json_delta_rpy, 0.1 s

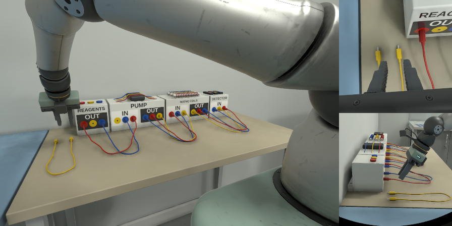R 677 390 874, 49 0 -87, 0 -100 0, 26. Camera -57 323 1072, 87 -42 -25, -43 -90 1

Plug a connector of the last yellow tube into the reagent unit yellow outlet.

{"arm": {"position": {"x": -3.9, "y": 11.0, "z": -3.5}}}
